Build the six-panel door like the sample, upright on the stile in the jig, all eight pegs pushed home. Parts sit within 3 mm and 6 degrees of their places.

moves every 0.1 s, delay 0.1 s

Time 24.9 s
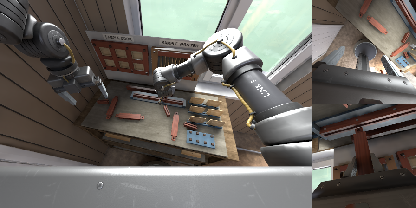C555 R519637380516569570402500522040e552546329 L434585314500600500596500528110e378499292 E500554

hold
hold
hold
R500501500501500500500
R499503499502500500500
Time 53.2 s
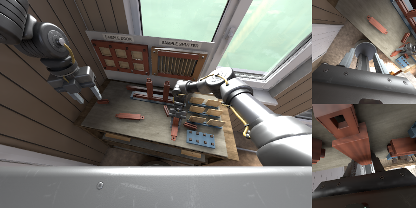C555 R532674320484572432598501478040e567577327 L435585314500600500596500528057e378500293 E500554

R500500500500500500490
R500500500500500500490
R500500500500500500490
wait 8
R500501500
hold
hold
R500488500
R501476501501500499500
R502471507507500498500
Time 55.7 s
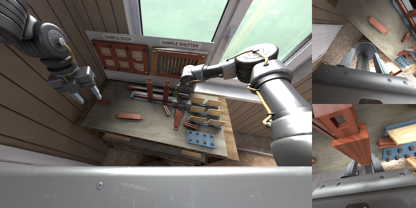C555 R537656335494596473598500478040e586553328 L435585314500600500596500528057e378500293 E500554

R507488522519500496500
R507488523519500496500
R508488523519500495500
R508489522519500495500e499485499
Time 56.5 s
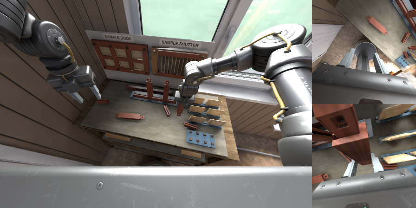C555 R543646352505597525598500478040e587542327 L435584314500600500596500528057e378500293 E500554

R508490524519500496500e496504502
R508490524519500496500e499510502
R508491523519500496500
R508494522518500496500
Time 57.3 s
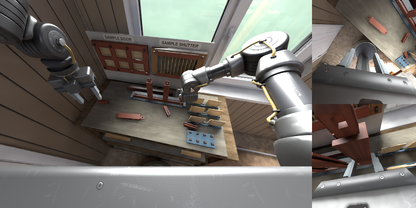C555 R549641371515572568598500478040e584549328 L435585314500600500596500528057e378500293 E500554

R502503503e504507499
Re502501501
hold
hold
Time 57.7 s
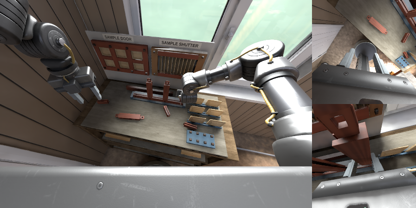C555 R550643373516570570598500478040e586553328 L435585314500600500596500528057e378500293 E500554

R499501499
R499502499501500501500
R499505499
R500509499
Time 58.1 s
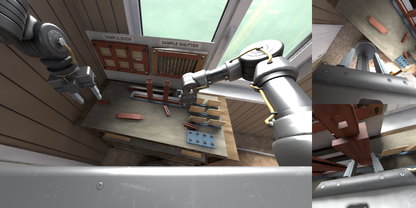C555 R549644373515569570598500478040e586553328 L435585314500600500596500528057e378500293 E500554

R500512499
R500514500e504516498
R499516500e507521497
R499515500e507519497
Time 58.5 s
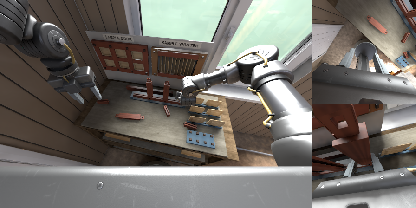C555 R550648373515569571598500478040e586558328 L435585314500600500596500528057e378500293 E500554

R499509500e503510498
hold
R499501499
hold
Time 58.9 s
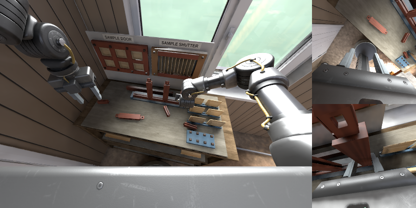C555 R549652373516569571598500478040e587563327 L435585314500600500596500528057e378500293 E500554

R500501499499500501516
hold
hold
R500500500
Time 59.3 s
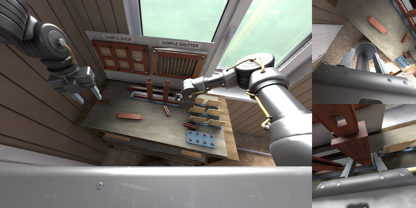C555 R549652372515569570598501478056e588562327 L435585314500600500596500528057e378500293 E500554

R500498499
R498491491
R498483483500499499464
R504478480498496497500
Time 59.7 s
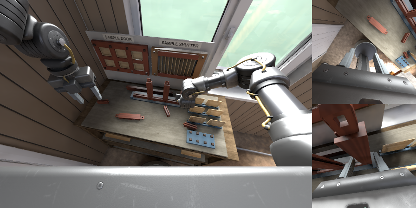C555 R549650370515570570598501478056e588562327 L435585314500600500596500528057e378500293 E500554

R512479482495493495500
R519485488491490494500
R522492495489487492500
R523496499489485492500
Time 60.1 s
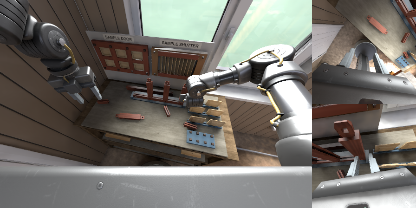C555 R554643364512575565599492490021e594555326 L435585314500600500596500528057e378500293 E500554

R523498499489485492500
R523498500490485493500
R523499501490484493500
R523499501490483494500e527489484
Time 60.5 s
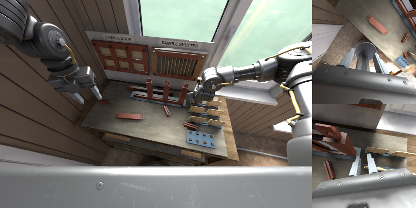C555 R564642363508583555597481514020e608550319 L435585314500600500596500528057e378500293 E500554

R523499501490483495500
R523499501490483495500
R523501501490483495500
R522501502491482496500
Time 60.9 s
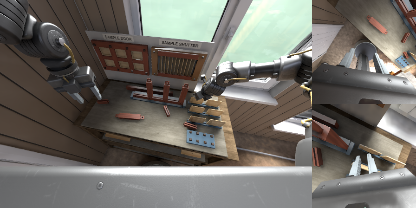C555 R574642364502591542588478543020e620545311 L435585314500600500596500528057e378500293 E500554

R523501502491482496500
R523501502492482497500e513501490
R523501502492482497500e510503492
R523503502492482498500e508504494
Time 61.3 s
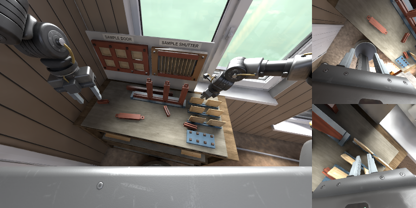C555 R583642365497595532574481564020e624545308 L435585314500600500596500528057e378500293 E500554

R523503503492481498500e504501497
R522503503492481499500e501498499
R522504502492481499500
R522504503493481500500e498504502
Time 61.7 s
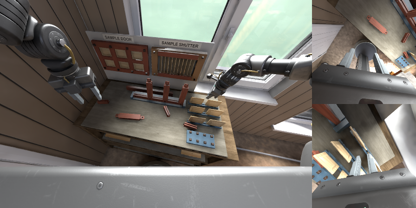C555 R592644366492598519554488583020e626545306 L435585314500600500596500528057e378500293 E500554

R522505502493482500500e496507504
R520507502494483501500e493509506
R518508502495485501500e491509507
R515512502496489501500e493513507
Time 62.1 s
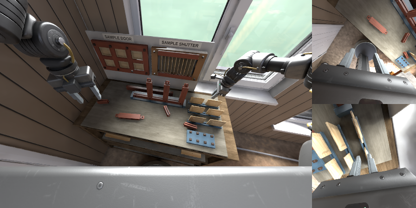C555 R602647367487599506528498596020e624548309 L435585314500600500596500528057e378500293 E500554

R511514501498493500500
R506510501499497500500
R502503501
hold
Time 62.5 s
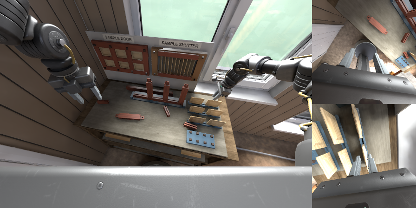C555 R605651367486599503522500597020e622552310 L435585314500600500596500528057e378500293 E500554

hold
R500508500
R500517500
R501521500
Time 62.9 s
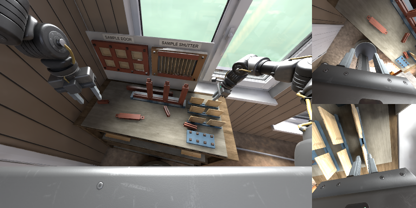C555 R605653367486599503522500597020e622553311 L435585314500600500596500528057e378500293 E500554

R501518500
R500510500
hold
hold
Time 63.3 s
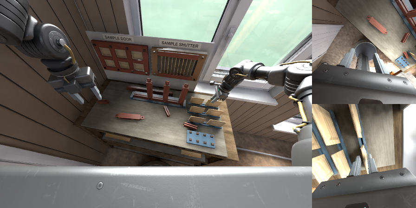C555 R605659367486599503522500597020e620558311 L435585314500600500596500528057e378500293 E500554

R500500500500500500480
R500500500
hold
hold
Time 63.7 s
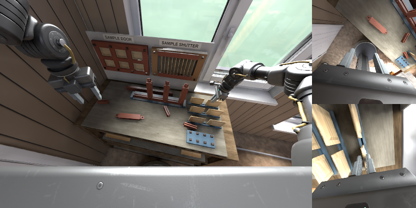C555 R605659367486599503522500597007e620558312 L435585314500600500596500528057e378500293 E500554

hold
hold
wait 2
R499488499
R496476496
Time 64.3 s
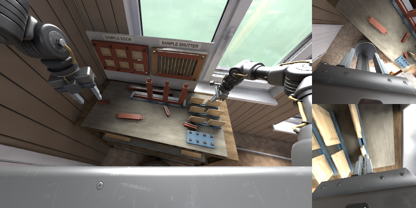C555 R605659367486599503522500597005e620558312 L435585314500600500596500528057e378500293 E500554

R485468491
R473467486501500501500
R464466486501499502500
R460466488
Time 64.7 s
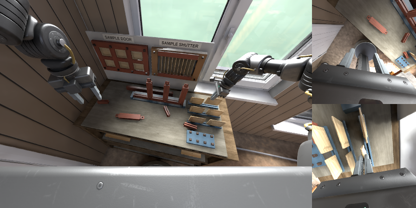C555 R598646363485599504522499597005e624550309 L435585314500600500596500528057e378500293 E500554

R458467491500500502500
R457468493500500502500
R456468494
R457468496500499501500
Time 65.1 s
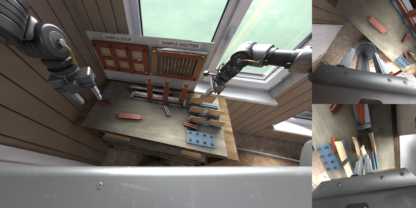C555 R580632360483598505522499598005e624543308 L435585314500600500596500528057e378500293 E500554

R456468498
R457468500499500501500
R457468502e474479512
R457468505e469478513
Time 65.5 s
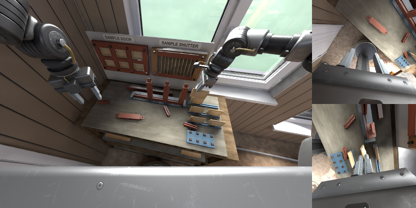C555 R562619360482598504522500598005e616536313 L435585314500600500596500528057e378500293 E500554

R457469508e465478513
R458470511500500499500e461482514
R459472515500500498500e456483514
R461475519500500498500e452485513
